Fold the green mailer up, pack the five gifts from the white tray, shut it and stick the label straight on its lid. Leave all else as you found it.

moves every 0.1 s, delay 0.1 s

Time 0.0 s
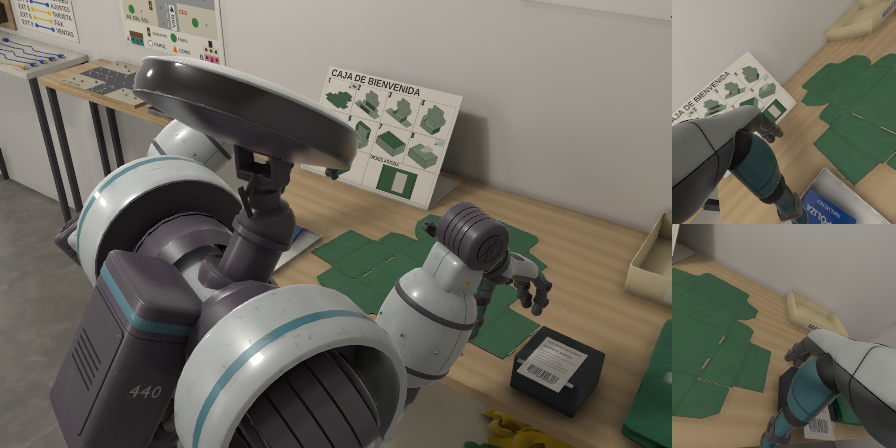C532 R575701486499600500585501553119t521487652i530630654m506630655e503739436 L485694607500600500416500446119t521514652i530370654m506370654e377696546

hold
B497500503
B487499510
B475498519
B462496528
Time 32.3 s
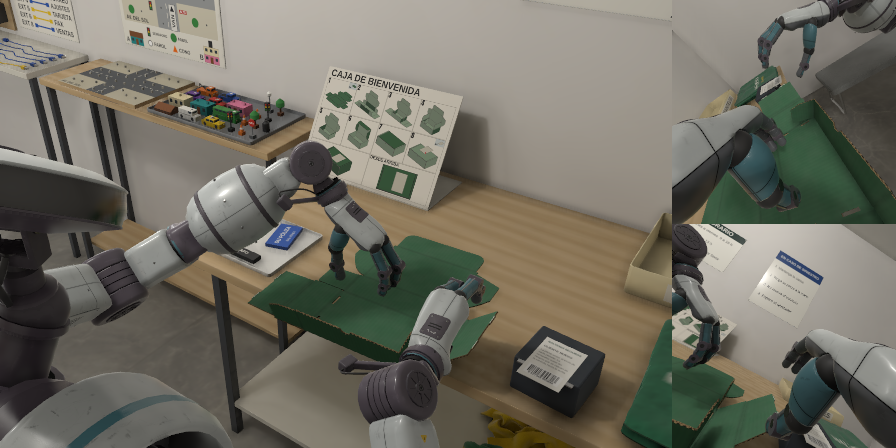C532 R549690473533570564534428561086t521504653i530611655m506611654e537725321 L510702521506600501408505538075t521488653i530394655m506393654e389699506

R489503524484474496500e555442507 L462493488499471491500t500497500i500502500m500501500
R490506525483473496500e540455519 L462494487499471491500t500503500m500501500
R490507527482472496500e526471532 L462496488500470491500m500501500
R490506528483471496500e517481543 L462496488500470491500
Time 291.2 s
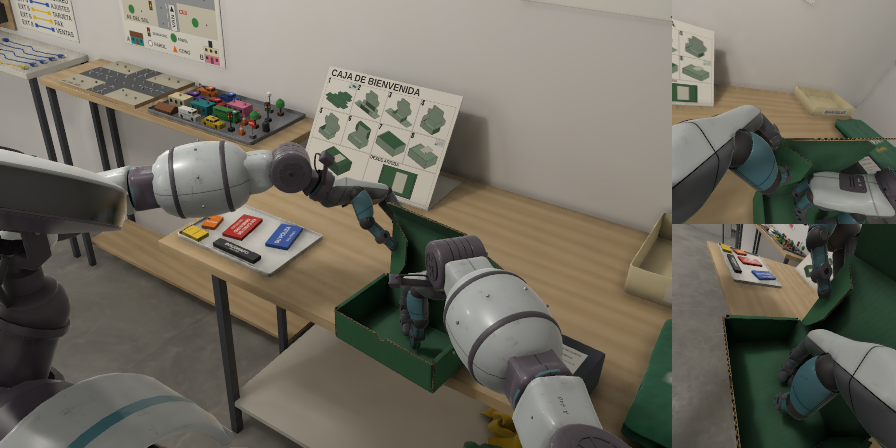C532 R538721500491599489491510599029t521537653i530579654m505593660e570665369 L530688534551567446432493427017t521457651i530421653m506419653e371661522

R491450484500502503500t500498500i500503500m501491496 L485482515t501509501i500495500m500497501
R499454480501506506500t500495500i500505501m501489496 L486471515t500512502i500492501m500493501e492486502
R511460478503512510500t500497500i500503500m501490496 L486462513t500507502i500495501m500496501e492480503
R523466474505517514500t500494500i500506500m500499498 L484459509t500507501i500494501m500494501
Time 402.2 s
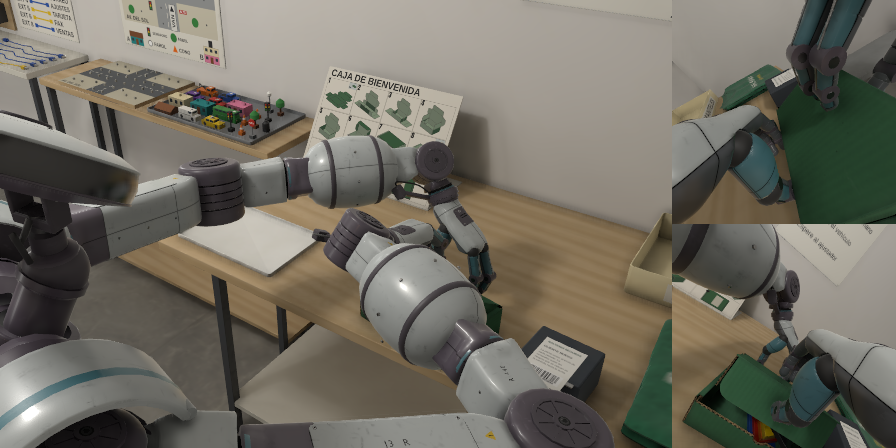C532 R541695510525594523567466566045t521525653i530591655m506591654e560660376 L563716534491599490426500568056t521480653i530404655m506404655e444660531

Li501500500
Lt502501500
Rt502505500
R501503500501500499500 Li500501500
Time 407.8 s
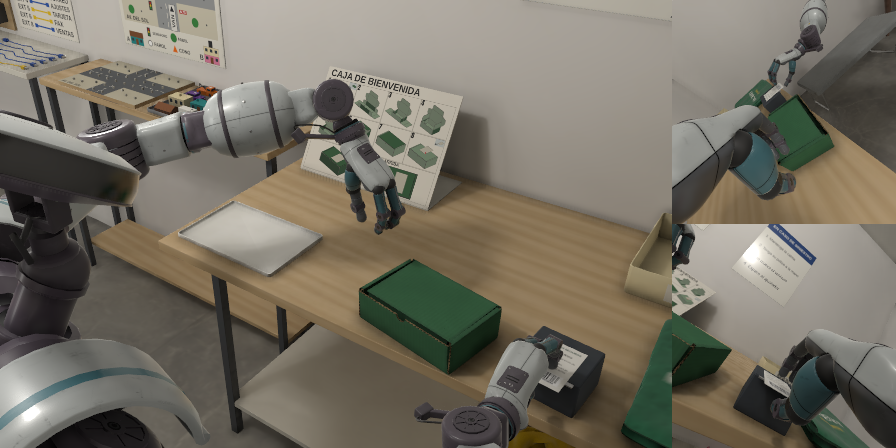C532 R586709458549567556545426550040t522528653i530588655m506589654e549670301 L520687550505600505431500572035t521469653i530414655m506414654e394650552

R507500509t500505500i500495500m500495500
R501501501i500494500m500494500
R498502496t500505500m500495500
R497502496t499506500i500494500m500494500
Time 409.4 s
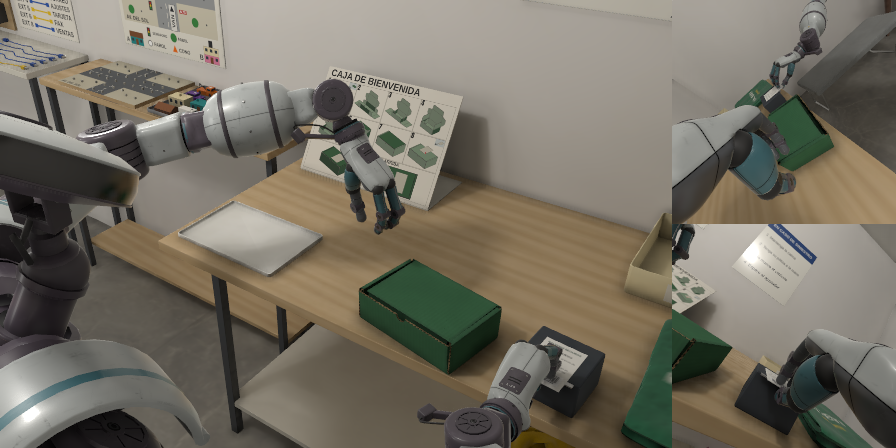C532 R586711458549567556544426550005t521546653i529571655m506573655e549670301 L520687550505600505431500572035t521469653i530414655m506414654e394650552

R501501501t501507497
R500497501i500494498m500495498
R500491500
R500486500i500493498
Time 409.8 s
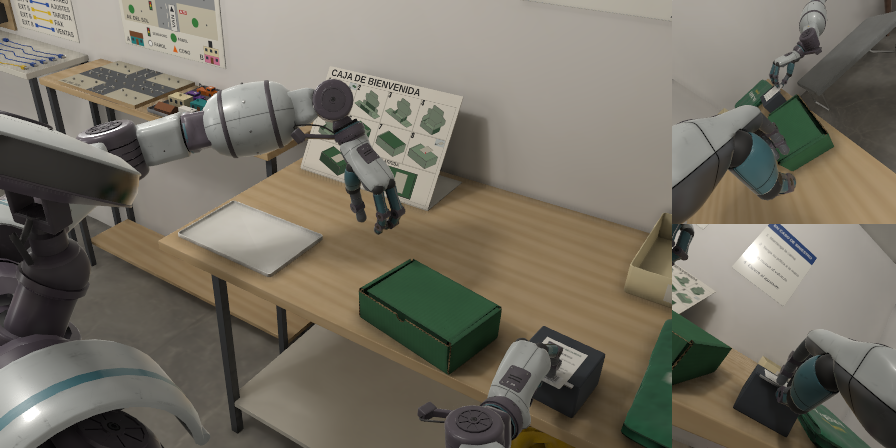C532 R586708458549567556544426550000t522550651i529569654m505570653e549669301 L520687550505600504431500572035t521469653i530414655m506414654e394650552

R500483500t500503499
R501480501i500496499e503488500
R502478502i500497499
R503475503
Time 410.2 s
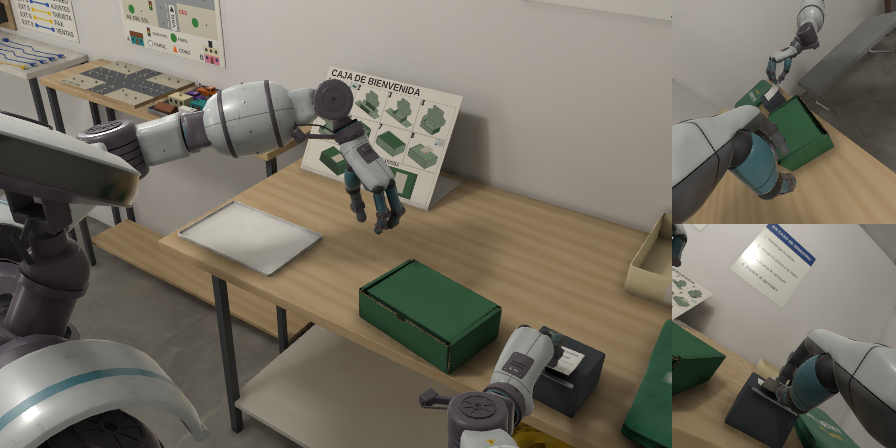C532 R586701458549567556544426550000t522550651i529567653m505569653e550665301 L520687550505600505431500572035t521469653i530414655m506414654e394650552

R502475503
R500472500
R498469497
R496467495e501483494
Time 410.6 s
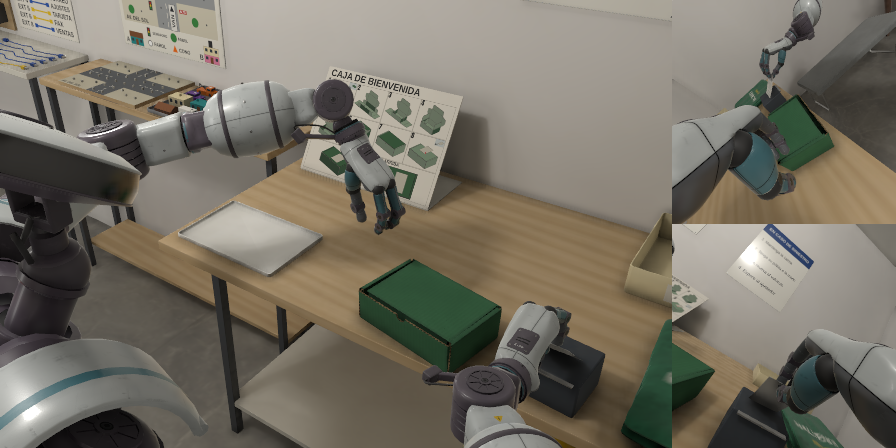C532 R586690458549567556545426550000t522550651i529567653m505569653e551661300 L520687550505600504431500572035t521469653i530414655m506414654e394650552

R495468494
R497480496
hold
R500500500
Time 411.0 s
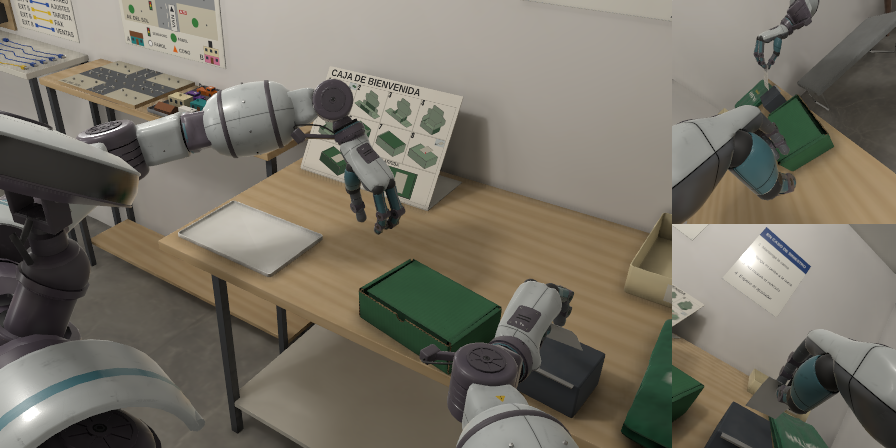C532 R585681457549567556544426550000t522550651i529567653m505569653e551657298 L520687550505600505431500572035t521469653i530414655m506414654e394650552

hold
R500500500
hold
R501500500
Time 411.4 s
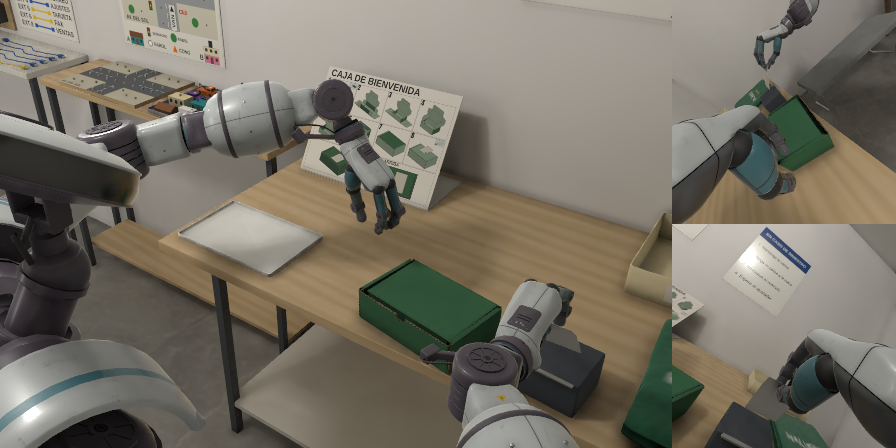C532 R585681457549567556544426550000t522550651i529567653m505569653e551657298 L520687550505600505431500572035t521469653i530414655m506414654e394650552

hold
hold
hold
R488500516501501499500m501498499 L519504496
R475499533502502498500t499502500e513514538 L535508493500499500500
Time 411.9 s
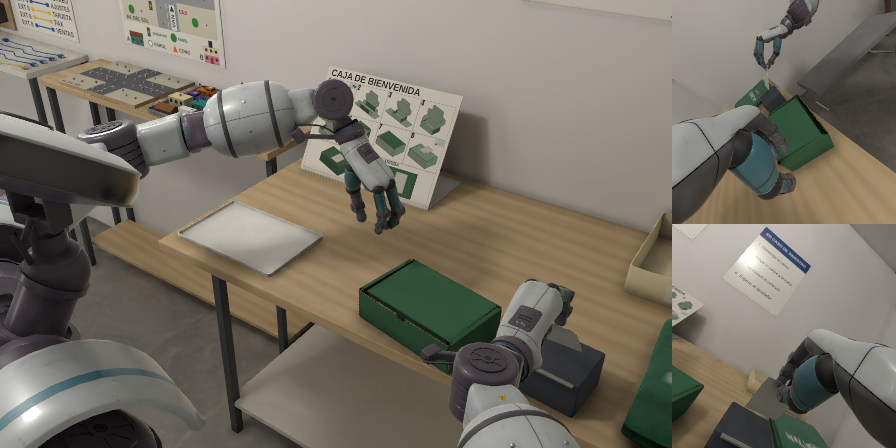C532 R585681457549567556544426550000t521550651i529567653m505569653e552658300 L521687550505600505431500572035t521470653i530414655m506414654e397650551

R469501543502503498500e515519550 L530508494
R470500542502503497500e512521552 L512504499
R467499541502503497500t500504499e510521553
R466496540503503497500e508519554
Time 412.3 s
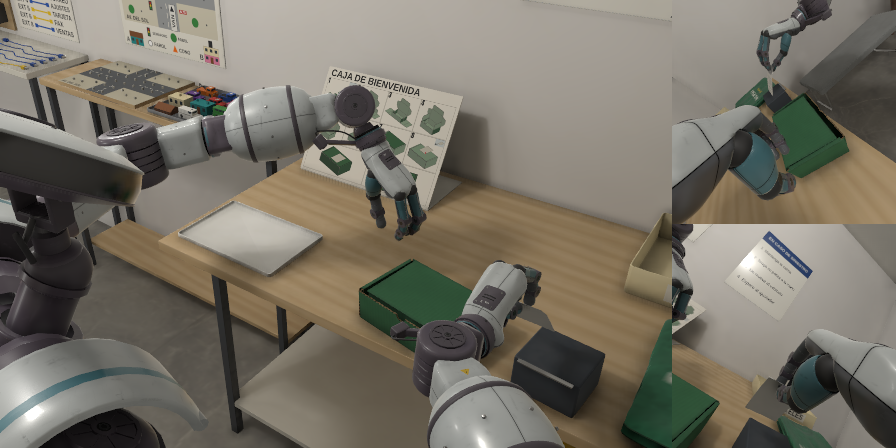C532 R574681475553564556544423546000t521550652i529567653m506569653e557666321 L531690548504600504430500572035t521470653i530414655m506414654e404651550

R468497540503502498500m500498499e505518555
R470500540502502498500e502518556
R471500541502503498500e499518557
R469498541503503497500e496516558
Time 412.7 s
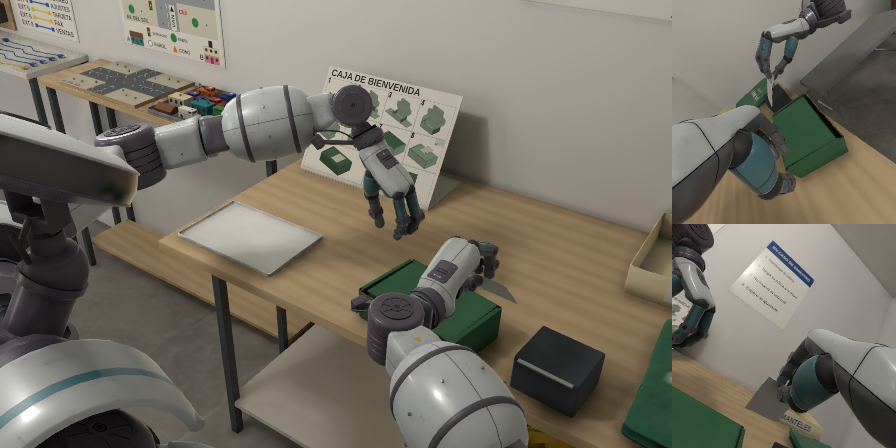C532 R561680492557560556543420542000t521550652i529567653m506568653e559673344 L530689548505600505430500572035t521470653i530414655m506414654e404651550

R468498540503502497500e493515557
R470499537502502498500e491513553
R482499524e493508534
R493499509501501499500e497502513 L501500500
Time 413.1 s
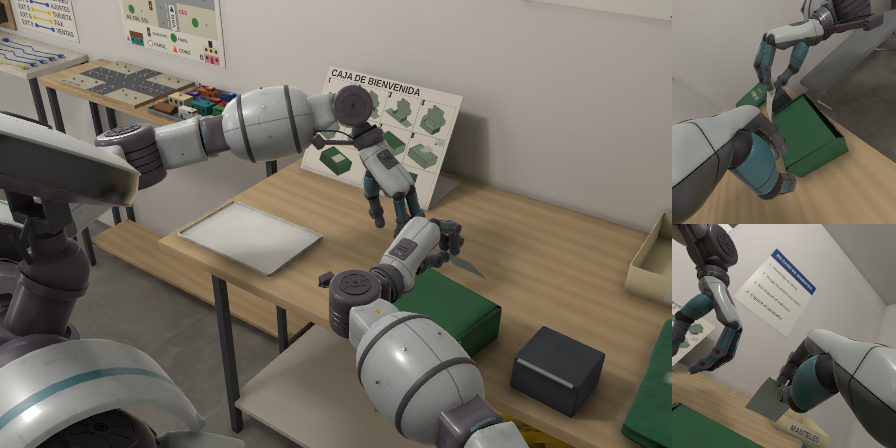C532 R548679509561557556542418538000t521550652i529567653m506568653e557678365 L530689548505600504430500572035t521470653i530414655m506414654e403651550

Re500500501
hold
hold
hold
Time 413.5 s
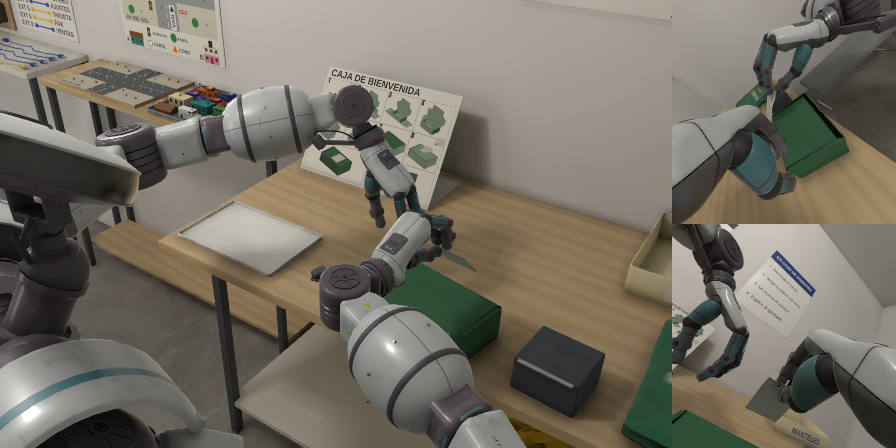C532 R549679509562556556542417537000t521550652i529567653m506568653e557678365 L530689548505600505430500572035t521470653i530414655m506414654e404651550

hold
L500500501
L500500501
hold
hold
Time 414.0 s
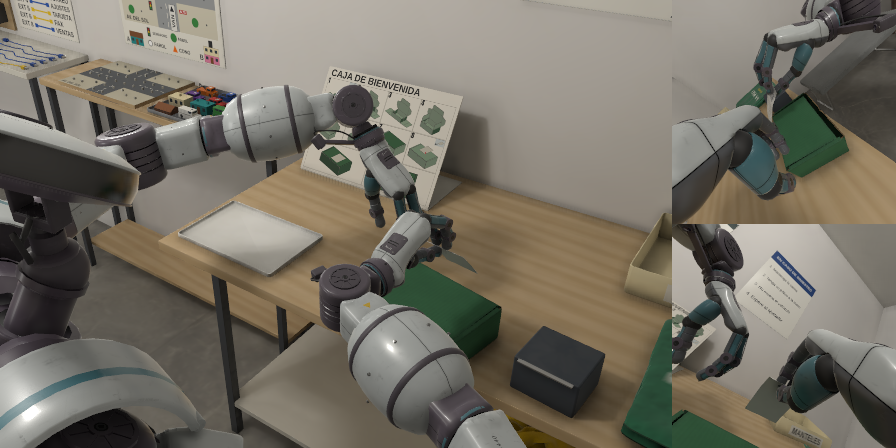C532 R548679509562556556541417537000t521550652i529567653m506568653e557678365 L530689548505600505430500572035t521470653i530414655m506414654e404651550

R500511500500499500500 L508505491
R499521500 L515509484
R498527499500499500500e496512496 L513508486e509500498
R498526499e497510496
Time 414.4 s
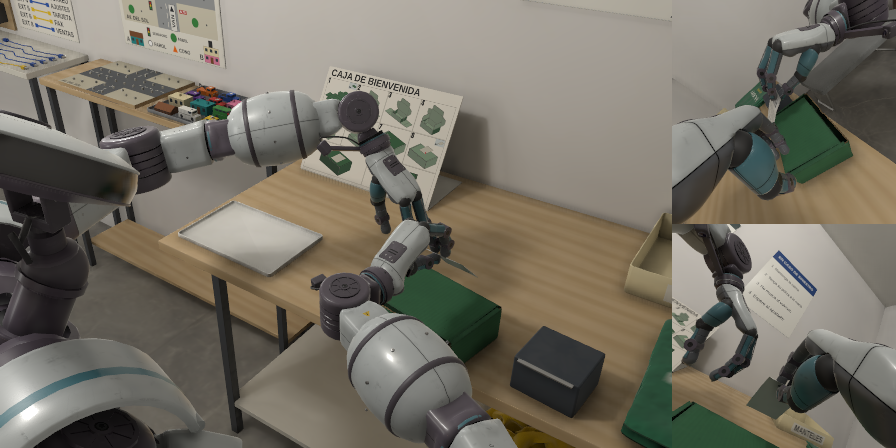C532 R548686509561556556541417538000t521550652i529567653m506568653e556682364 L534692543505600504430500572035t521470653i530414655m506414654e407652549

R496524497e496511495 L500499500
R493524495e495513495
R493524494e495512495
R494525494e495513495
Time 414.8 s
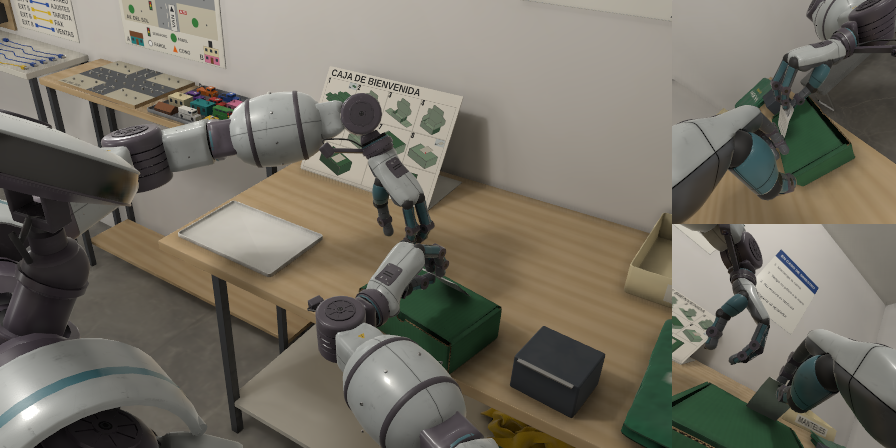C532 R546696507561556557541417538000t521550652i529567653m506568653e554687362 L534692544505600505430500572035t521470653i530414655m506414654e407651549

R495525494e495512495
R495523495e496511496
R497514497
hold
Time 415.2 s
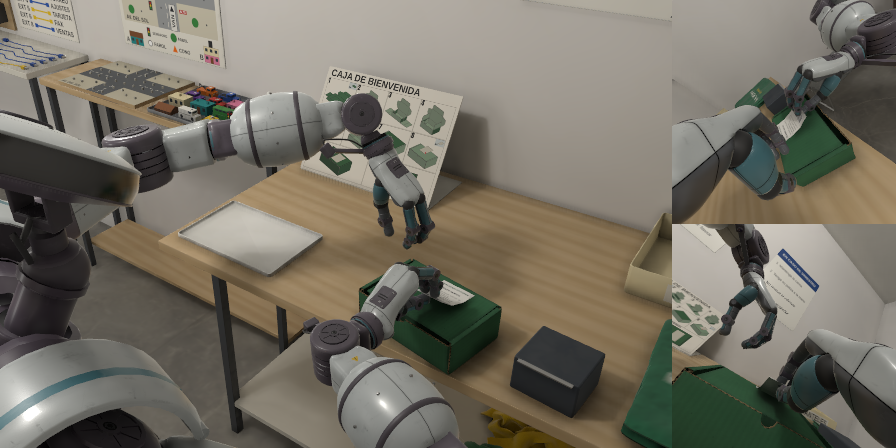C532 R544705505561556557541417538000t521550652i529567653m506568653e552691360 L534692543505600505430500572035t521470653i530414655m506414654e407651549

R500500500
hold
hold
hold
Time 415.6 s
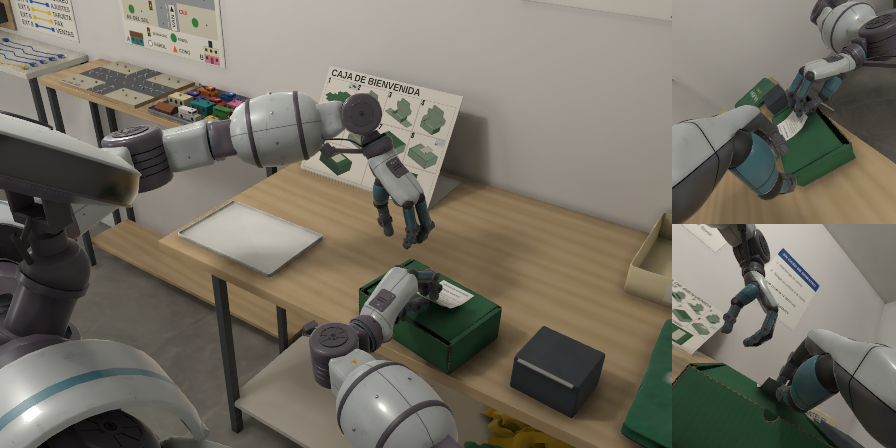C532 R544705505561556557541417538000t521550652i529567653m506568653e552691360 L534692543505600505430500572035t521470653i530414655m506414654e407651549

hold
L501500499
hold
hold
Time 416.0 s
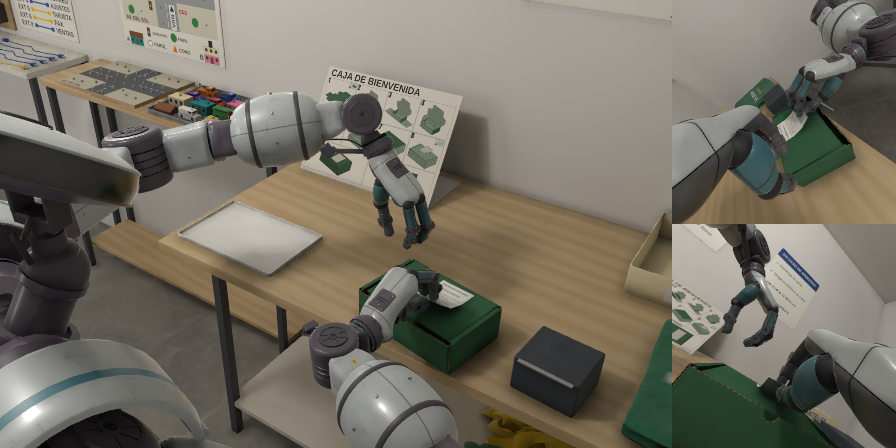C532 R544705505561556557541417538000t521550652i529567653m506568653e552691360 L535692543505600505430500572035t521470653i530414655m506414654e407651549

hold
R498500499 L515507484
R497501497 L531515468
R498501497t501503499 L540520458e534506490
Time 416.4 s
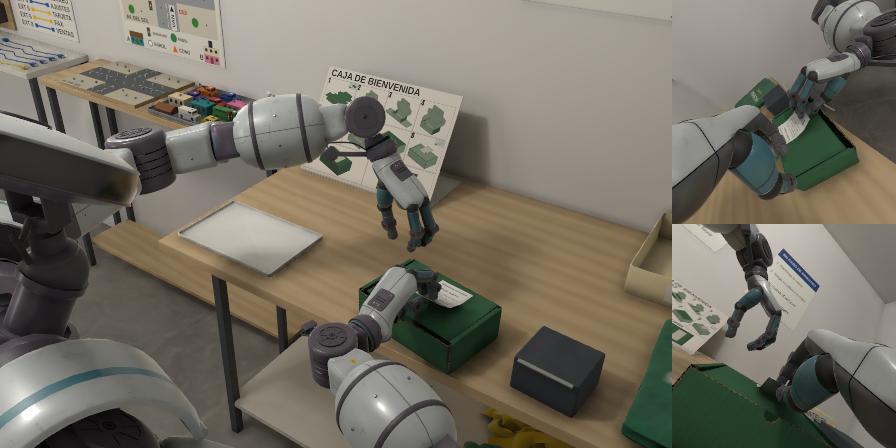C532 R543705505561556557541417538000t521550652i529567653m506568653e552692360 L540694537505600504430500572035t521470653i530414654m506414654e412653547

L538519461
R500500500 L528520470
L516523479
L507522490
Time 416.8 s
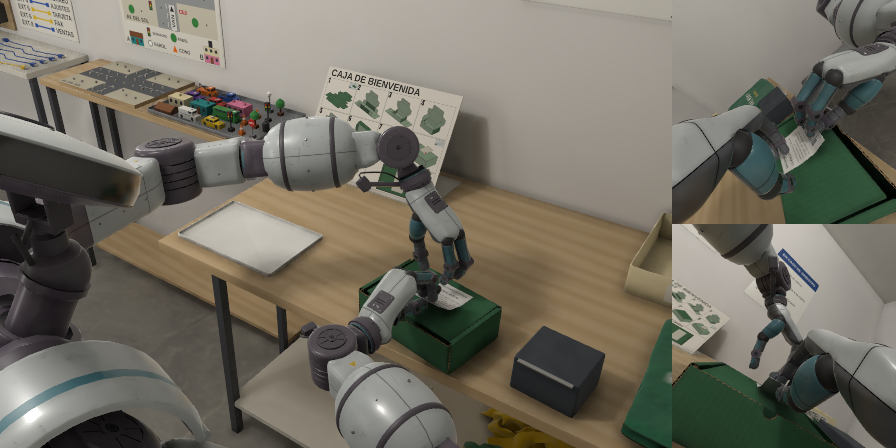C532 R543705504561556557541417538000t521550652i529567653m506568653e552692360 L552703524504600505430500572035t521470653i530414654m506414654e423656543

L503517497
L500510500
hold
hold
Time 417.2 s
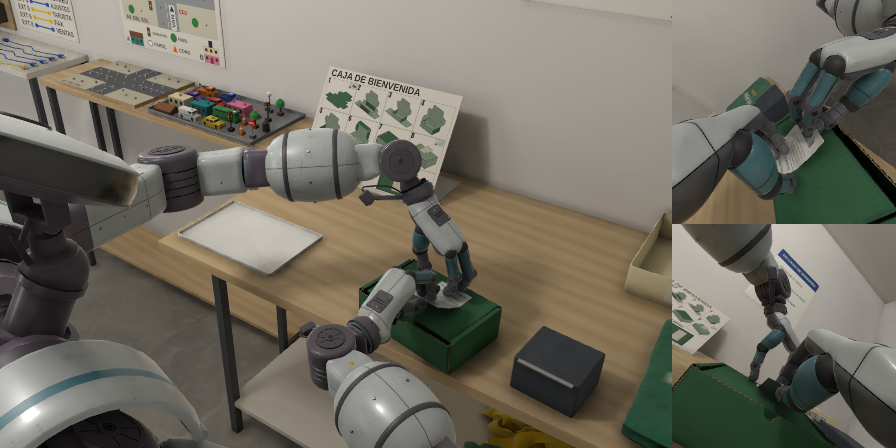C532 R543705504561556557541417538000t522550652i529567653m506568653e552692360 L553706523505600504430501572035t521470653i529415654m506414654e423659543

hold
Li501499501
R501499501t500502500i500499500m500499500
R502498502t499500500i500499500m500499500 Li501498501
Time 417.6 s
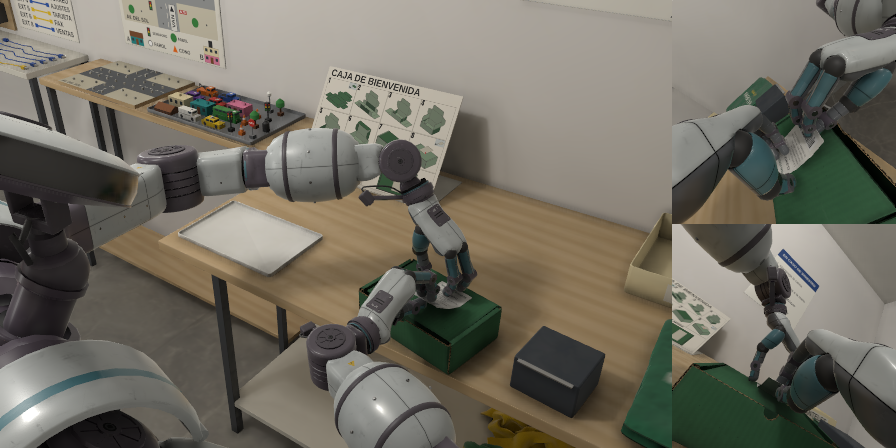C532 R543705504561556557541417538000t521549652i529567654m506568653e552692360 L553706523506600504430501572035t521470653i530416654m506414654e423659543

R502497502t500499500i500501500m500501500
R503496502
R503496502t500501500i500500499m500500499
R503496503t500500499
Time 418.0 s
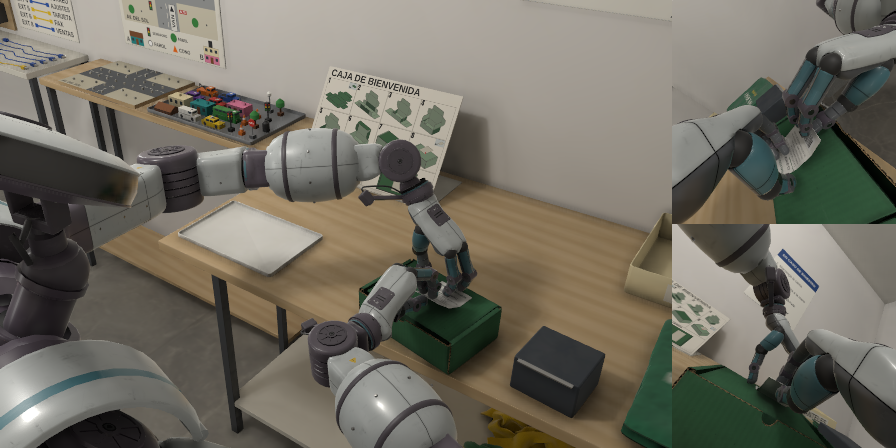C532 R543703505561556557541417538000t522549652i529568653m506568652e552691360 L553706523506600504430501572035t521470653i530415654m506414654e423659543

R498497498t500497500i500503500m500503500 Lt501500499i501497501
R490497491t500490500i500508501m500509501e501498496
R482492483t500494500i500505501m500505501e502497493
R476481477t500494500i500506501m500506501e502496492
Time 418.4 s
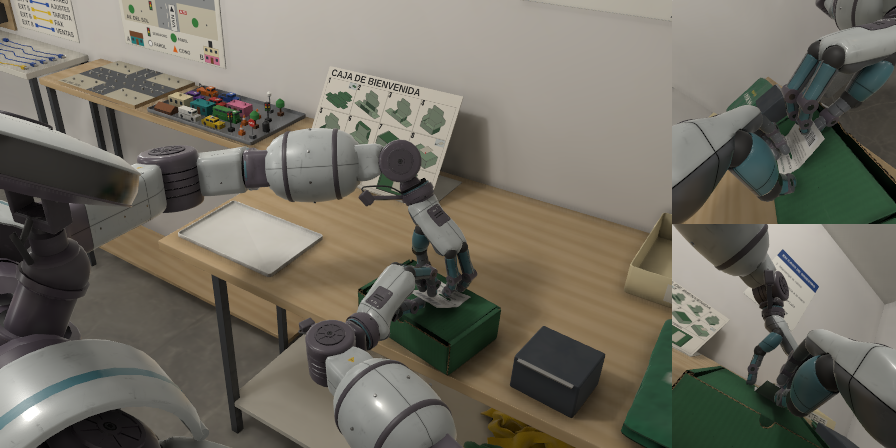C532 R540701502561556557541417538015t521538653i530574654m506575653e552690359 L553706522506600503430501572035t522470652i531416655m506414654e423659543

R471472473e503496493 Lt500500501i499497501
R468464470t500496499i500506500m500507501e504493496 Li498496501
R469462471t500497500i500504500m500504501e504492500 Lt500501500i499499500
R472460472t500494500i500506500m500506501e504491503 Lt500497500i499503499m500502500
